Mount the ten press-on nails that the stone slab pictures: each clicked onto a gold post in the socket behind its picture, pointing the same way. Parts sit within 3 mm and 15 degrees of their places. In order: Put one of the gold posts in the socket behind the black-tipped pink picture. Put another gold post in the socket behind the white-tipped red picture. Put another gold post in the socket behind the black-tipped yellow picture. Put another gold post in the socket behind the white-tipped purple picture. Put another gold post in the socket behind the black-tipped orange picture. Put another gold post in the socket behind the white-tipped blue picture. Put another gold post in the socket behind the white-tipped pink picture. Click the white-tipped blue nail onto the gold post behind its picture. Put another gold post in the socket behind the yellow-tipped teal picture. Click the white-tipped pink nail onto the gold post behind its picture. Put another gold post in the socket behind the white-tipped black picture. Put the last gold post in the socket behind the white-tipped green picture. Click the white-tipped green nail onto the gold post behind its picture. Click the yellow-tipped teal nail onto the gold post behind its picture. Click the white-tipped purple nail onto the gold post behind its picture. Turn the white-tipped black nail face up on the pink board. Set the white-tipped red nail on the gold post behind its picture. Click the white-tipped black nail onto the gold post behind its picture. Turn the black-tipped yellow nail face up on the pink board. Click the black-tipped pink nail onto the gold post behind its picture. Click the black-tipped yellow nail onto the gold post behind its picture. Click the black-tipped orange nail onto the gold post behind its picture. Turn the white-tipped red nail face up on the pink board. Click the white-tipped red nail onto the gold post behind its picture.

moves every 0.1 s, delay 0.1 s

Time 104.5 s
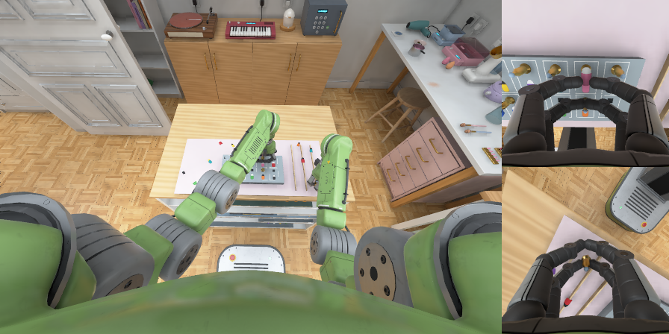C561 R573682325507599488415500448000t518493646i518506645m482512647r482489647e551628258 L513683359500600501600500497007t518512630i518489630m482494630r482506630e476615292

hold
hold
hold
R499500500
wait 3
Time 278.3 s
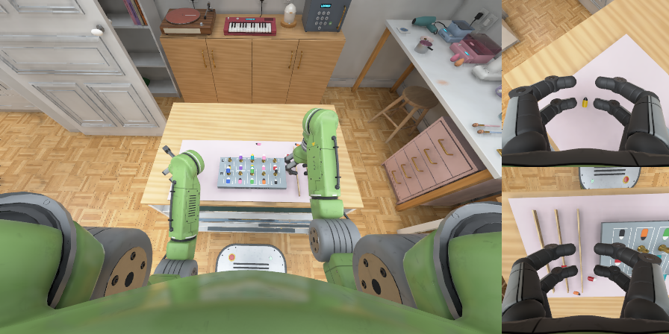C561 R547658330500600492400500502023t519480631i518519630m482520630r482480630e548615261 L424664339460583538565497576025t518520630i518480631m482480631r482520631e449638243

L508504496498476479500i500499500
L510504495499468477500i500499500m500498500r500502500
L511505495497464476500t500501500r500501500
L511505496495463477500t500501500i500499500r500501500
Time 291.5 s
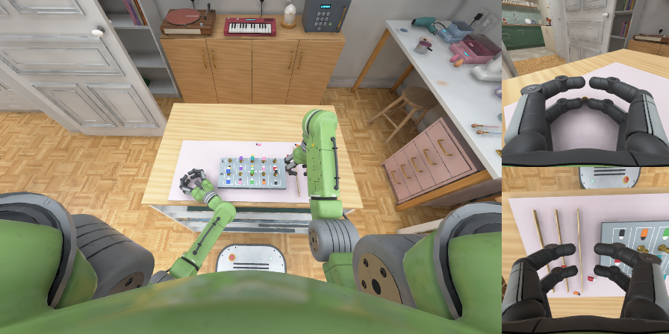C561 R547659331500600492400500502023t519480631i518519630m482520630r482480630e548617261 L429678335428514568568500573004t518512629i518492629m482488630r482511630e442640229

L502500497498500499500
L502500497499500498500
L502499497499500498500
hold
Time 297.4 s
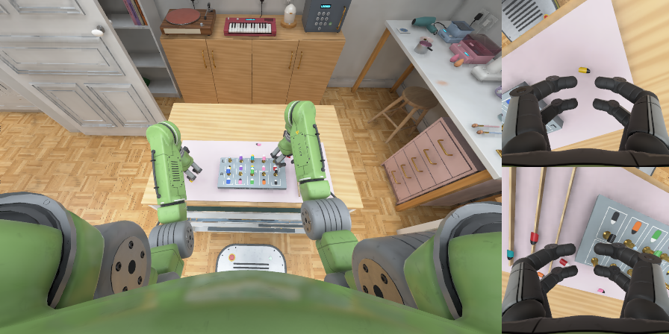C561 R532664349499600494412497453023t519480631i518519630m482520630r482480630e543614277 L432671335499600501406499534023t518520630i518481630m482481630r482520630e446630262

R462511545504464503500 L496501498501454500500t500499499i500502499m500502499r500498499
R462511544504464503500 L496502498501454500500t500497498i500505498m500505498r500495498
R463510544504464502500 L496501498501454500500t500499500i500501500m500501500r500499500
R465510542505466502500 L497502498501454500500t500500501i500499501m500499501r500501501
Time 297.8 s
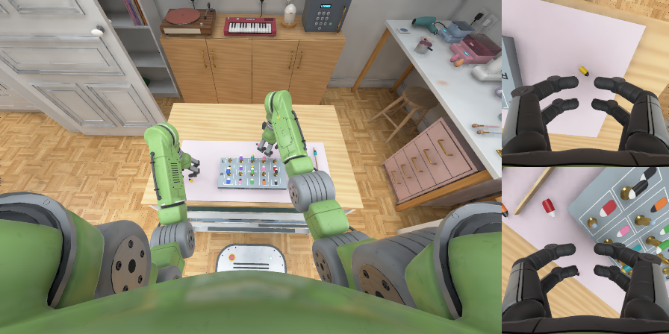C561 R517669367499600497446496416023t519480631i518519630m482520630r482480630e536609294 L430672334499600501404499471017t518518629i518484629m482484629r482516629e446634261

R469514537504470502500 L496506498501455500500
R476518529504476502500 L497511498501459500500
R484518519503483501500 L497513498501468500500
R491515512503489501500 L499513498501479500500
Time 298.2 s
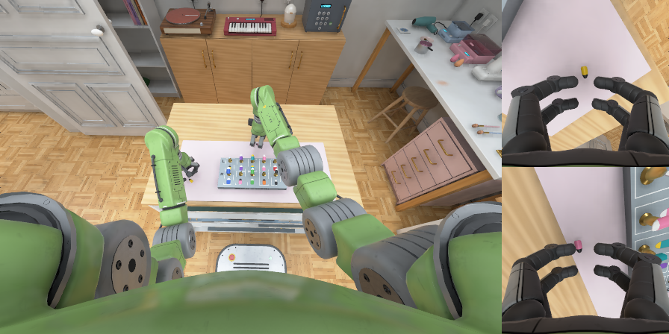C561 R507676380498600499478499403023t519480631i518519630m482520630r482480630e530602306 L429676333498600502435500424020t518518630i518482630m482482630r482518630e446637261

R496508505 L500508498501489500500
hold
L501499499500500500500
hold
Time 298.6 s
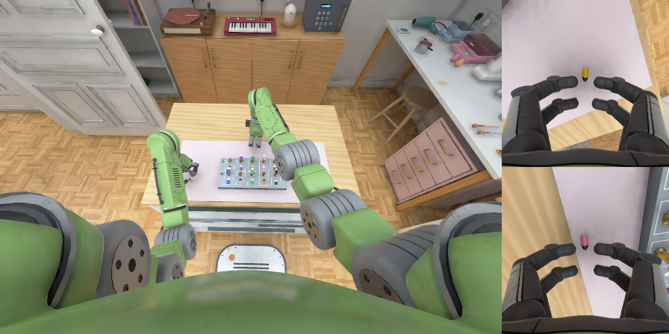C561 R506678382497600501482500402023t519480631i518519630m482520630r482480630e529602308 L428678333498600502443500418020t518518630i518482630m482482630r482518630e446639260

R501499499500500500500
hold
hold
hold
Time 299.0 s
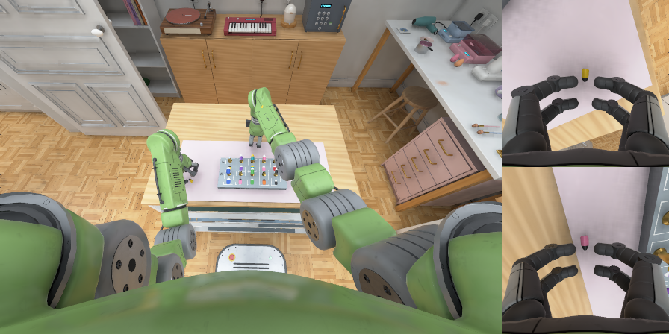C561 R506678382497600501482500402023t519480631i518519630m482520630r482480630e529602308 L428678333498600502443500418020t518518630i518482630m482482630r482518630e446639260

hold
hold
hold
R502500499 L501499499
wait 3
R501511499500498500500 L500510500500501500500
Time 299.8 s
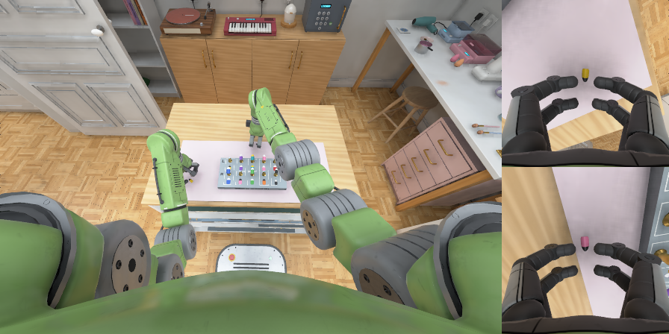C561 R506678382497600501482500402023t519480631i518519630m482520630r482480630e529602308 L428678333498600502443500418020t518518630i518482630m482482630r482518630e446639260

R501522499500496500500 L500521500500502500500
R501521499 L500520500500502500500
R500511500 L501512500
R500504499 L501504499
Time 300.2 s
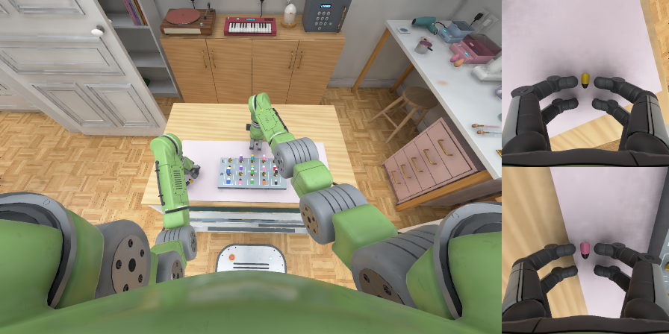C561 R506685382497600500486500401023t519480630i518519630m482520630r482480630e529602310 L428685334498600501441500419020t518518630i518482630m482482630r482518630e446640259

R501502497t500502500i500498500m500498500r500502500 L501501498t500497500i500502500m500502500r500498500
Rt500504501i500496501m500495501r500505501 Lt500495500i500504500m500505500r500495500
Ri500496501
Rt500504501i500496501m500495500r500505500 Li500504500m500505500r500495500
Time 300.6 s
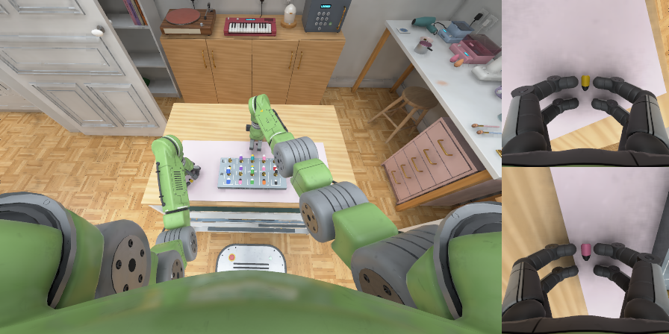C561 R506685383497600501486500401019t519483630i518518630m482517631r482483631e528602311 L428685334498600502441500420015t518515630i518484630m482485630r482515630e446640260

R501503498t500503500i500495500m500494499r500506499 Lt500497501i500504501m500505500r500495500
Rt500503500i500495500m500494499r500506499 Li500504501m500505500r500495500
Rt500503500i500495500m500495500r500505500 Lt500497500i500504500m500505500r500495500
Rt500503500i500495500m500495500r500505500 Lt500496500i500505500m500505500r500495500
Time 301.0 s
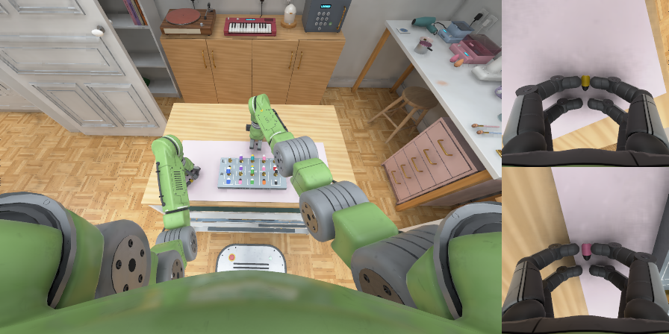C561 R506685383497600501486500401012t519486630i518514630m482511630r482490630e528601311 L428685334498600502441500420009t518513630i518487630m482490630r482510630e446640260

Rt500504500i500495500m500495500r500505500 Li500505500m500505500r500495500
Rt500504500m500495500r500505500 Lt500501500i500501500m500501500r500499500
Rt500500499i500498499m500499499r500501499 Lt500499499i500504498m500503498r500497498
Rt500502498i500495497m500496497r500504497 L500502499t500497498i500507496m500506496r500494496
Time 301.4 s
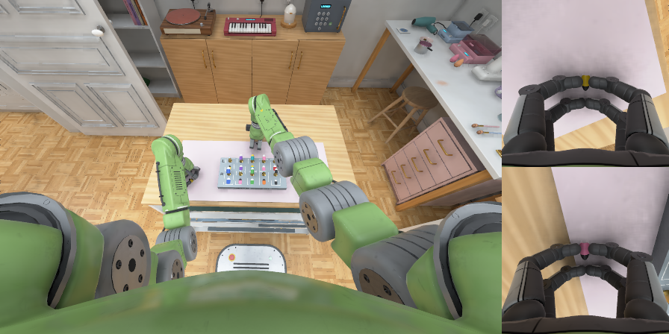C561 R506685383497600501486500401008t519487631i518512631m482507631r482494631e528601311 L428685334498600502441500420007t518511630i518489631m482493631r482507631e446640260

Rt500504497i500492496m500494495r500506495 Lt500495498i500508496m500507495r500493495
Rm500493495r500507495 L500501499t500495497
Rt500506498i500491497m500493496r500507496 Lt500494498i500509496m500508496r500493496
R501500497 Lt500494497
R501497497i500491496
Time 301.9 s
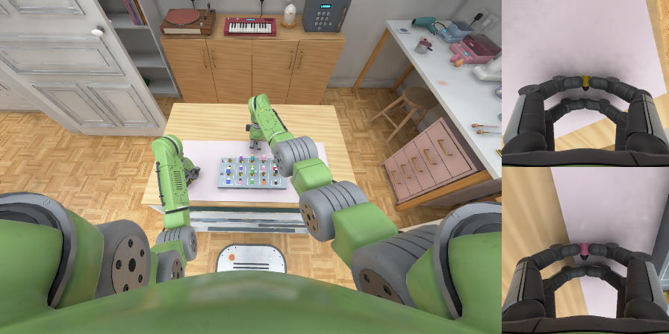C561 R506685383497600501486500401009t519487630i518511630m482506629r482494629e528601311 L428685334498600502441500420007t518511630i518489630m482494630r482506630e446640260

R501494498
R501490499
hold
R500496498
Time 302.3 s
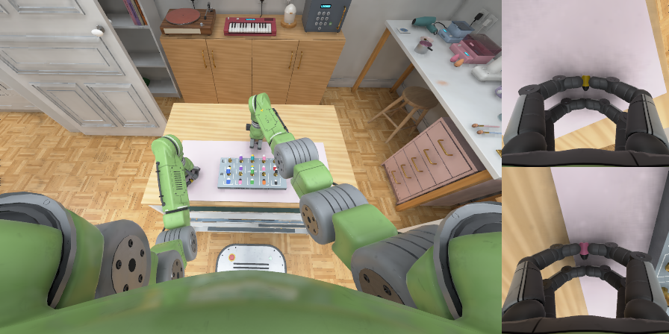C561 R506683382497600501486500401008t519487631i518511631m482506629r482494629e529602310 L428685334498600502441500420007t518511630i518489630m482495630r482506630e446640260

hold
hold
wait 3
R500500500
hold
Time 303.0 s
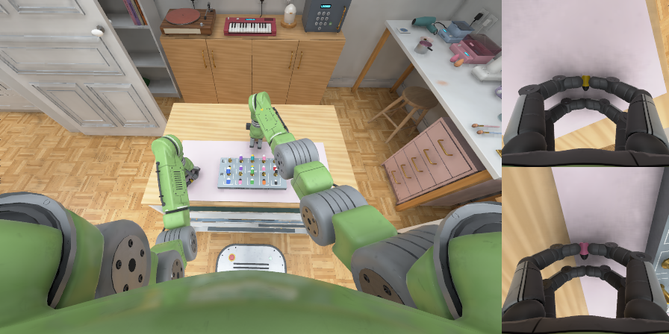C561 R506683382497600500486500401008t519487631i518511631m482506629r482494629e528602310 L428685334498600502441500420007t518511630i518489630m482495630r482506630e446640260

hold
hold
L500499499
L500496499t500495497i500508496m500506496r500494496
L500492499t500496498r500494497
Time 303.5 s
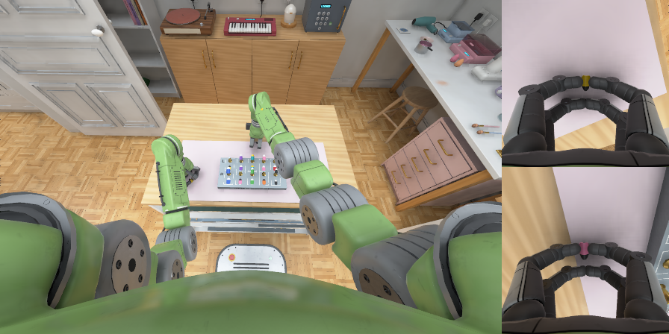C561 R506683382497600500486500401008t519487631i518511631m482506629r482494629e528602310 L428685334498600501441500420006t518511630i518489631m482495630r482506630e446640260

L501490499i500506497m500504498r500496498
L501492499
hold
hold
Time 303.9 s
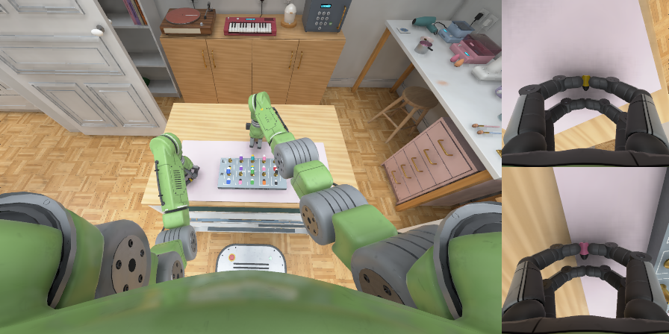C561 R506683382497600500486500401008t519487631i518511631m482506629r482494629e529602309 L428682334498600502441500420006t518511631i518489631m482494630r482506630e446640260

hold
R499487494500504500500 L501488500500501500500
R496475487500511500500i500493496m500494497r500506497 L502477501500503500500
R490466475500523500500t500505497 L504472504500506500500
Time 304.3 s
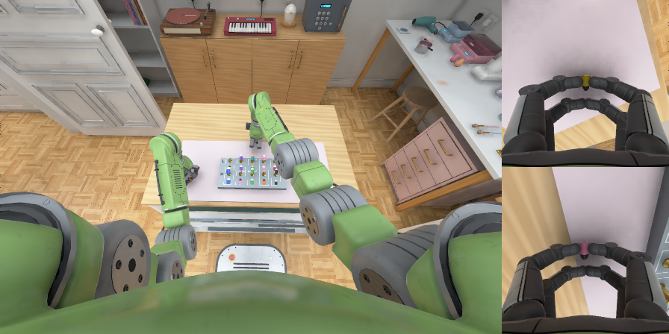C561 R506681381497600500484500401008t519487631i518511631m482506629r482494629e529602308 L428681334498600501440500420006t518511631i518489631m482494630r482506630e446639260

R486466463499533499500i500494497m500495498r500505498 L506475506499509500500
R482476455498541499500 L508481510499513500500
R480490453498545499500 L510488513499516500500
R479500452498547499500 L512491517498520500500
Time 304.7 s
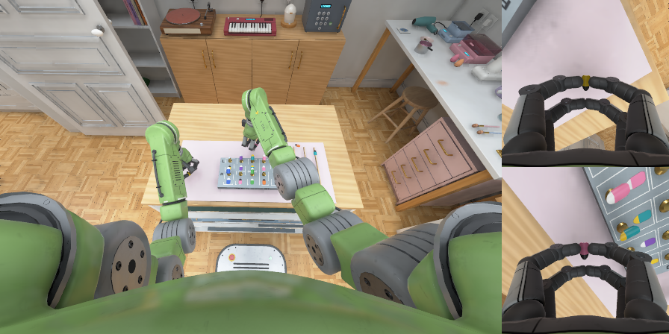C561 R499669367498600501439500421008t519487631i518511631m482506630r482494630e528611292 L431671338498600501429499430006t518511631i518489631m482494630r482506630e446634267

R480501453498546500500r500504498 L514490520498523500500
R481501453499545500500 L516488521498525499500
R482500456499542499500 L517488521499525499500
R486500466499533499500m500496498 L516488521499525499500
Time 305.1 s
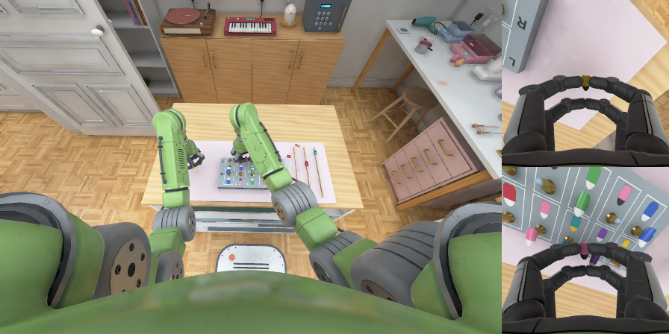C561 R492669350499600501406499466008t519487631i518511631m482506630r482494630e528618281 L436667345499600498412498453006t518511631i518489631m482494630r482506630e446630273

R491500477499522500500t500504498i500495497 L516489520499525499500
R496500488499511500500 L514490519499522499500
L513491516499519499500
L510492513499515499500
